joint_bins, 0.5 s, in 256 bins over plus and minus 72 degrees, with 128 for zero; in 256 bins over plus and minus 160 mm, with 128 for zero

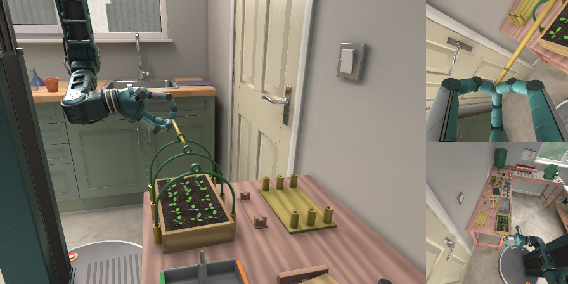R joints 92 -34 109 100 -92 74, 312 -91 149, 86 -4 -50, -50 2 -86, 2, tips 0 -15 136, 6 4 136, -5 3 137. Torso joints 688. Camera 184 -836 374, 29 89 -35, 95 -31 0

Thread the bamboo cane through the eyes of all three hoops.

128 137 124 128 128 133 0 128 128 128 128 128 128 128 128 128 128
